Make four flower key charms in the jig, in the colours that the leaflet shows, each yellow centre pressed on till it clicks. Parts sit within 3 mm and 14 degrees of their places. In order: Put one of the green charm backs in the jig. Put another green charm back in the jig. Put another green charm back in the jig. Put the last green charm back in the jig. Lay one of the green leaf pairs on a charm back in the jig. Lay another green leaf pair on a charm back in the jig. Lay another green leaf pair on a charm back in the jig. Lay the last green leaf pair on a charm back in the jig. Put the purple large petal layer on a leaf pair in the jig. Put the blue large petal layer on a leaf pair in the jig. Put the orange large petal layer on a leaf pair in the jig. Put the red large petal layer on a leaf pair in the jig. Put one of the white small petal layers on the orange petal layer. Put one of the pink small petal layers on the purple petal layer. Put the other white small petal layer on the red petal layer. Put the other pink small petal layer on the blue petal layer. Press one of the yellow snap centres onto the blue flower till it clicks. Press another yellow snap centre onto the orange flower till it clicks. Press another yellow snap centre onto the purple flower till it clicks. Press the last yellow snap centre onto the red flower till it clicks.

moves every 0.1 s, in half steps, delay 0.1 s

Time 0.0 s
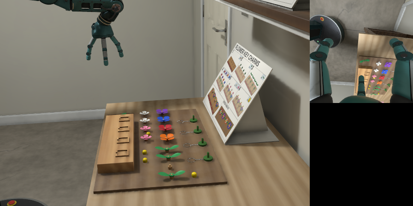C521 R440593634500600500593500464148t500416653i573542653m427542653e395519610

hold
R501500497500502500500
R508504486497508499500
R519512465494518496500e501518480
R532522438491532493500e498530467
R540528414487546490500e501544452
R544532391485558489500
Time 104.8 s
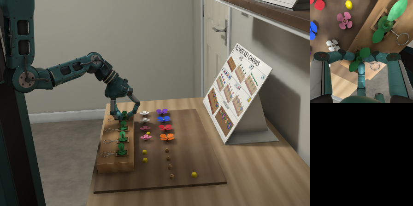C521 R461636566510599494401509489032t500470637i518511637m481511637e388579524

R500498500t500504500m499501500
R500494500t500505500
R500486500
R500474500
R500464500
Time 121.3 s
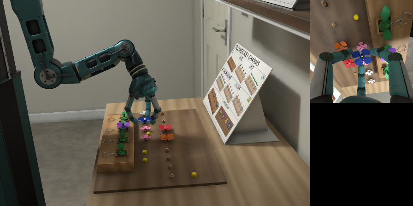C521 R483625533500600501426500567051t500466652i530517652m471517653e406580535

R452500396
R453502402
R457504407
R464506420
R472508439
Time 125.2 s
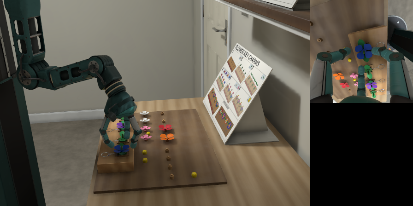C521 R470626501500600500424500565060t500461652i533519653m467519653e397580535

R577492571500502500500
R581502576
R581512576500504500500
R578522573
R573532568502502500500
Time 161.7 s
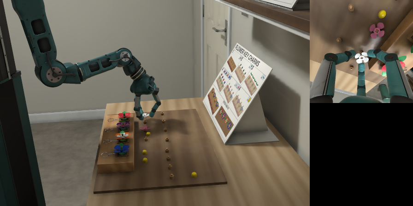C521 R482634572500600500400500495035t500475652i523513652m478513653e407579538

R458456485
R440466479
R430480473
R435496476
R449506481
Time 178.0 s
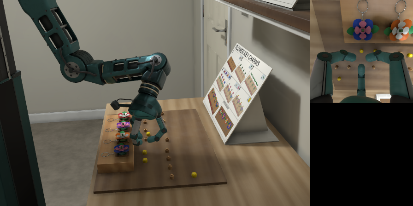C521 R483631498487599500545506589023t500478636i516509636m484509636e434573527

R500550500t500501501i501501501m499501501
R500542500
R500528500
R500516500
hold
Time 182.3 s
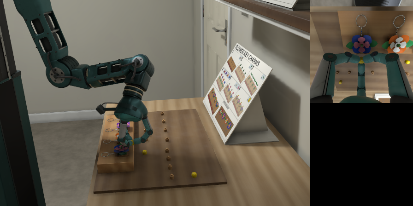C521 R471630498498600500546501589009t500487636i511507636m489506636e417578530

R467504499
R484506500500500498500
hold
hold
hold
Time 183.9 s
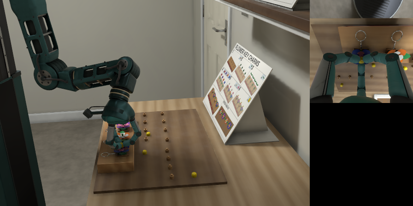C521 R466632498500600500546500589009t500487636i511507636m489507636e410579531

hold
R500502500
hold
hold
R500504500t500506497i491494493m510494492
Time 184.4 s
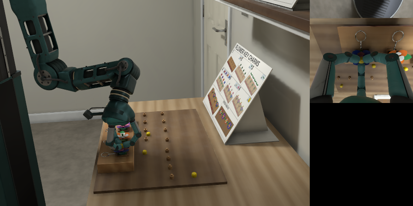C521 R466633498500600500546500589009t500487636i511506636m489506636e410579531

R500508500t500510493i486491488m514491487
R500510500i485491487m515490486
R500514500i485491487m515490486
R500518500m515490486
R500518500m515490487
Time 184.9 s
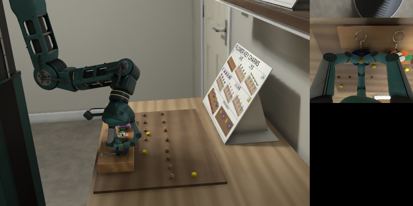C521 R466634498501600500546500589010t500487635i511507635m489507635e410579531

R500518500t500511492
R500516500
R498512500
R498506500
R498502500
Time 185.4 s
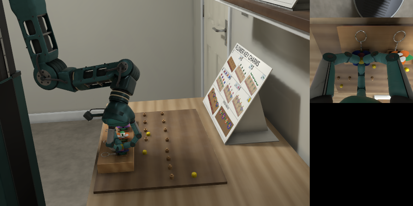C521 R466634498501600500546500589010t500487635i512507635m489507635e410579531

R500500500
R498498500
hold
hold
hold
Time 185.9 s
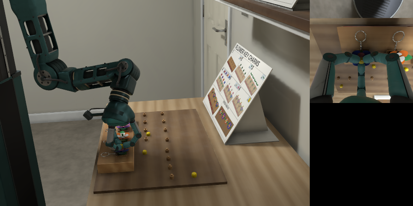C521 R466633498500600500546500589009t500487635i511507635m489507636e410579531

Rt500506496i492495494m508495494
Rt500499500i499500500m501500500
R500500500i501500500m499500500
Rt500498500i502501500m498501500
Rt500498500i502501500m498501500
Rt500497500i503501500m497501500
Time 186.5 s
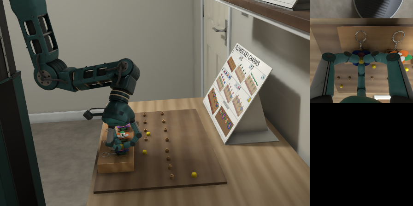C521 R466633498500600500546500589013t500485635i513507635m487507636e410579531

Rt500495500i504502500m496503500
Rt500496501i504502501
Rt500497501
hold
hold
R500496500
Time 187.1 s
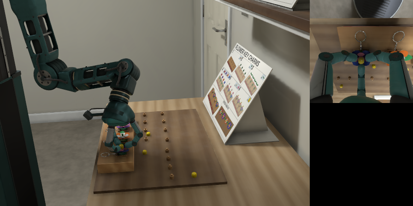C521 R466633498500600500546500589023t500480636i517510636m483510636e410579531

R500488500
R502480500
R510476506
R522476518498500498500
R538490532495500497500
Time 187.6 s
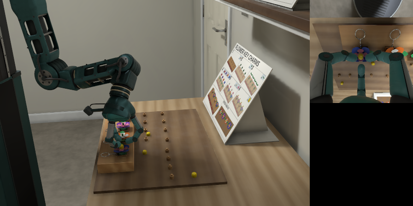C521 R467629499500600500546500589023t500480636i517510636m483510636e411579531

R555508545495500497500
R562528548497500505500
R559542542502500518500
R546546531505500523500
R529540520506500517500
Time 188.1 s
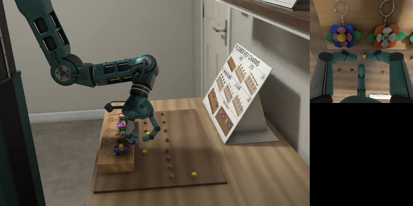C521 R481636510491600498546506589023t500480636i517510636m483510636e428575532

R512530510504500507500
R503518503
R498510502
hold
hold
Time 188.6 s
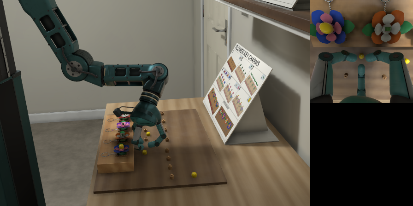C521 R482640511488599500546506589023t500480636i517510636m483510636e433573532

R502500500
hold
hold
hold
R500506498
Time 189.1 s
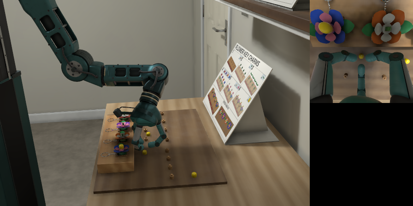C521 R483640511488599500545506589023t500480636i517510636m483510636e433573532

R500514498
R500522500
R502526500
R500522500
R500514500
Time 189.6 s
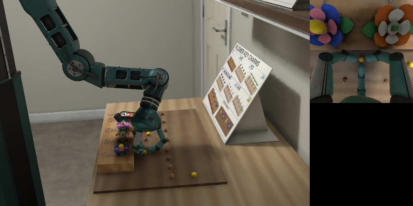C521 R483645511488599500546506589023t500480636i517510636m483510636e434573532

R500508500
hold
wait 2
Rt500506500i496498500m504498500
hold
Ri496498500
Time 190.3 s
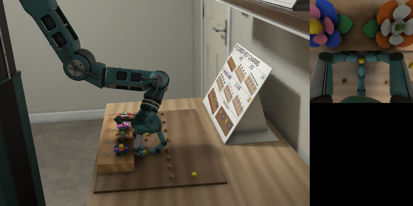C521 R483646511488599500545506589019t500483636i516509636m484509636e434573532

Rt500504500i496498500m504498500
Rt500504500i496498500m504498500
Rt500504500i496497500
Rt500500499i498499498m501499499
Rt500502497i495497495m504498496
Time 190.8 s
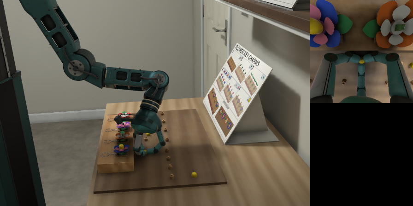C521 R483646511488599500546506589011t500487637i512507637m488507637e434573532

Rt500505495i492495493m507496494
Rm508495494
hold
hold
R500498500
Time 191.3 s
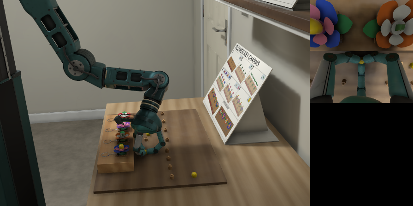C521 R483646511488599500545506589010t500488635i512507636m488507636e434573532

R500496500t500503499i495497497m505497497
R500488500
R500478500
R498464500m505497496
R496454501
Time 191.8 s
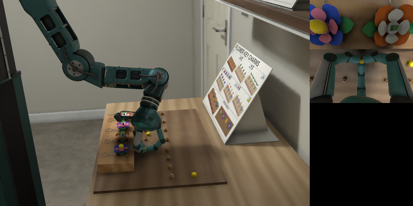C521 R483642511488599500546506589010t500487636i512507636m488507636e433573532

R487450507498494492500
R471450515498486480500t500504497i494496496m506496495
R450454524497478476500t500505497i493496495m507496494
R433464531500472482500i492495495m508495494
R432480534503472493500
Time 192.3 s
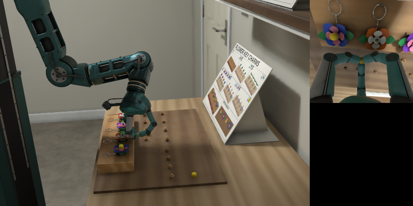C521 R474630515502600498533502594010t500488636i512507636m488507636e413579534

R443496529505476503500
R462506521504482507500
R480508511503488505500
R491506504
hold
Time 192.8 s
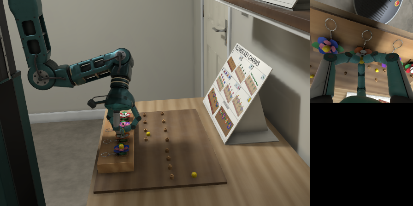C521 R465630520500600500520500598009t500488636i512507636m488507636e403580534

hold
hold
hold
hold
R500500502
R500502502498500500500
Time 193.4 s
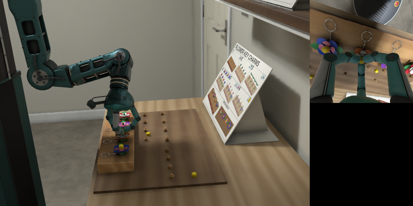C521 R465630520500600500520500598009t500488636i512507636m488507636e403580534

hold
R500504500
R500506500
R500508500
R500508500
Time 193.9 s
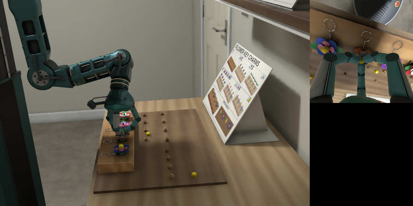C521 R465631520500600500520500598009t500488636i512507636m488507636e403580534

R500506500
R500504500
hold
hold
hold
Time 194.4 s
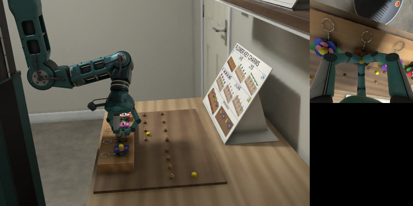C521 R465633520500600500520500598009t500488636i512507636m488507636e403580534

R500504500t500508495i488493491m512492489
R500508500t500510493i485491488m515491486
R500510500m516490486
R500514500m516490486
R500516500m516490486
R500518500m516490486
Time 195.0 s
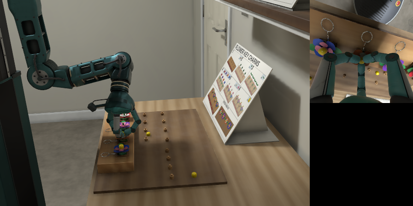C521 R465633520500600500520500598010t500488635i512507635m488507635e403580534

hold
Rt500511493i484491488m515491488
R500512500
R500506500
R500502500
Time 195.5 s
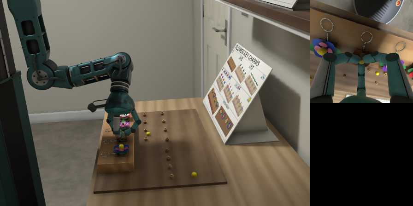C521 R465633520500600500520500598010t500488635i512507635m488507635e403580534

R500500500
R500498500
hold
R500500500
hold
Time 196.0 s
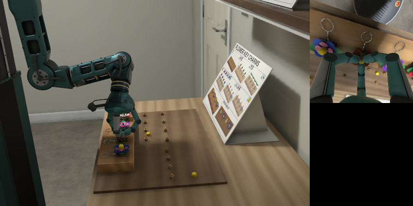C521 R465633520500600500520500598009t500488635i512507636m488507636e403580534

Rt500508494i488493491m512493491
Rt500503498i495497497m504497497
Rt500499500i501500500m499500500
Rt500498500m499501500
Rt500498500i502501500m498501500
Rt500497500i502501500m498501500
Rt500494500i505503500m495503500
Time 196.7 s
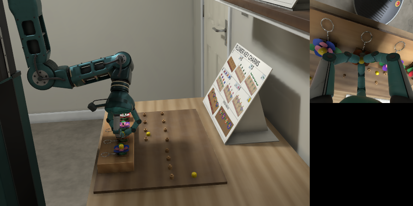C521 R465633520500600500520500598013t500486635i513508636m487508636e403580534

Rm496502500
Rt500496500
Rt500499501
hold
R500498500t500500501i500500501
R500494500
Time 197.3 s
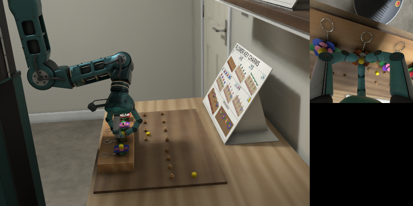C521 R465633520500600500520500598024t500480636i518510636m483510636e403580534

R500486500
R500478502
R508474510500496502500
R517476521501490504500
R534486540499482506500
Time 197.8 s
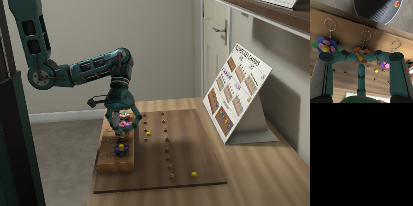C521 R466629522499600500518500598024t500480637i518510637m483510636e405580534

R550498557500476510500
R561516570501470514500
R564528574503468514500
R556540567503472512500
R547544555504476509500
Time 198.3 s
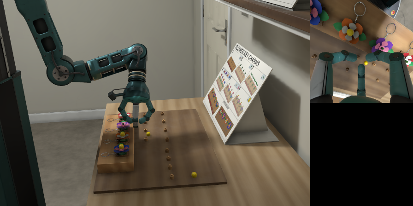C521 R479631537489599499494501600024t500480637i518510637m483510636e422577540

R534540540503482505500
R523532528503488503500
R511522514
R505512505
hold
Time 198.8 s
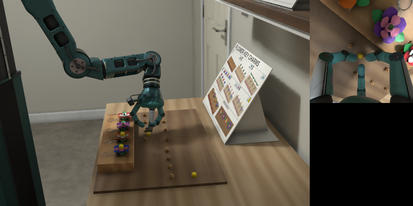C521 R485640545484599499483498599024t500480637i518510637m483510636e429574543

R500502500
hold
hold
hold
R500506500
R498514500
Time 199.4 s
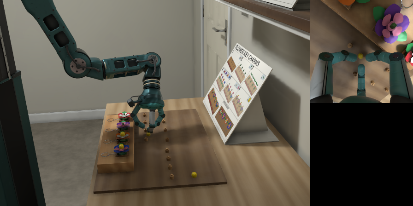C521 R485640545485599499483498599024t500480637i518510637m483510636e429574543

R498522500
R500526500
R500522500
R500514500
R500508498
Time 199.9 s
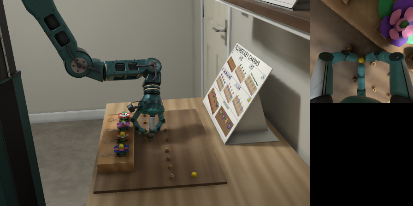C521 R485646545484599499483498599024t500480637i518510637m483510636e430574544

hold
R500500500
hold
Rt500503500i497498500m502499501
Rt500505500i495497500m504498501
Rt500505500
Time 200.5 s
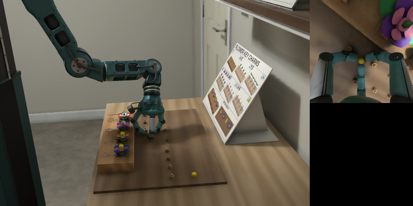C521 R485646545485599499483498599019t500482637i516509637m484509637e430574544

Rt500504500i495497500m504497500
Rt500504500i495497500m505497500
Rt500504500i495497500m505497500
Rt500500499i498499498m502499498
Rt500502497i495497495m505497496
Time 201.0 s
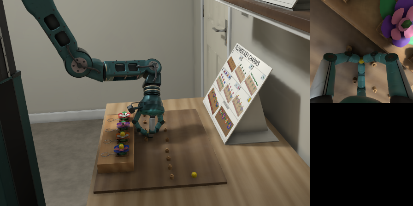C521 R485646545485599499483498599011t500486637i511507638m488507638e430574544

Rt500505495i492495492m508496493
Rm508495493
hold
hold
hold
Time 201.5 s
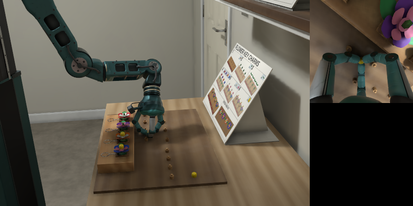C521 R485646545485599499483498599009t500487635i511506636m488507636e430574544

R500498500
R500494500
R500484500
R500472500
R496460499
R487452499502498498500
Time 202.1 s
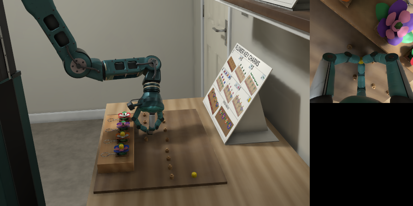C521 R485642545485599499483498599009t500487635i511506636m488507636e429574543

R469448497501498494500
R445450494500500490500
R428460491501500485500
R422474491501500485500
R430488491501500487500
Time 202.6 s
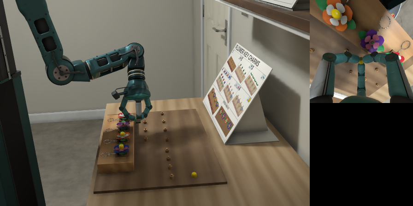C521 R474631544494600500482499598009t500487635i511506636m488507636e415578540

R445500494500500490500
R469506497
R485506497500500498500
R496502499
hold
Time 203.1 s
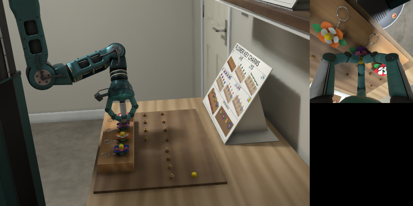C521 R464630543500600500482500598009t500487635i511506636m488507636e400580534

Rt500504498i493496496m509494493
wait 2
R498502500
hold
R498504500
R498506500
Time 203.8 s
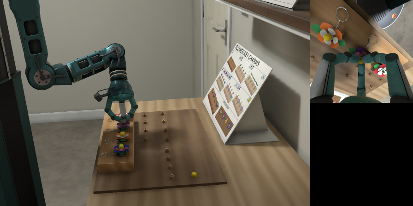C521 R464631543500600500482500598009t500487635i511506636m488507636e400580534

R498508500
R500508500
R500506500
R500506500
R500504500
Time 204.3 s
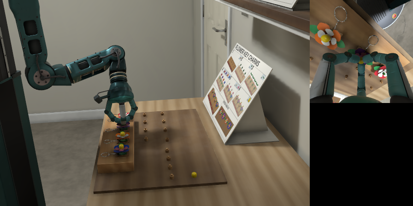C521 R463632543500600500482500598009t500487635i511506636m488507636e400580534

hold
hold
R500504500t500506497i491494494m510493491
R500508500t500510494i486491489m515490486
R500510500t500510493i485491488m516490485
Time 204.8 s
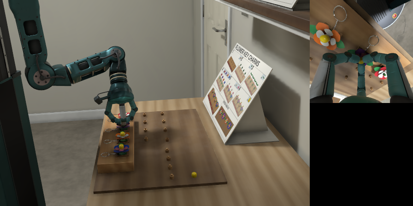C521 R463633543500600500482500598009t500487635i511506636m488507636e400580534

R500514500m516490485
R500516500m516490485
R500518500m516490486
hold
Rt500511493i484491488m516491488
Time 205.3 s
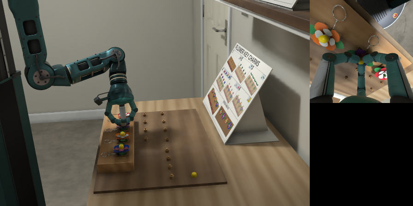C521 R463634543501600500482500598010t500487635i511506635m488507635e400580534

R500512500
R500506500
R500502500
R500498500
hold
hold
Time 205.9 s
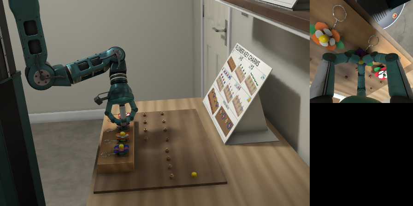C521 R463633543500600500482500598009t500487635i511506636m488507636e400580534

hold
hold
Rt500506496i491495494m509495494
Rt500500499i499500500m501500500
Rt500499500i501500500m499500500
Rt500498500i502501500m498501500
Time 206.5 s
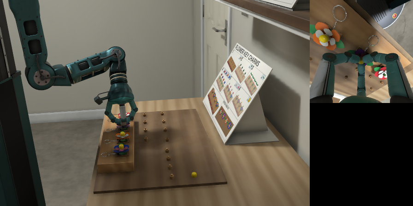C521 R463633543500600500482500598010t500487635i511506636m488507636e400580534

Rt500498500i502501500
Rt500497500i503501500m498501500
Rt500494500i506503500m495503500
Rt500495501
Rt500498501m497502500
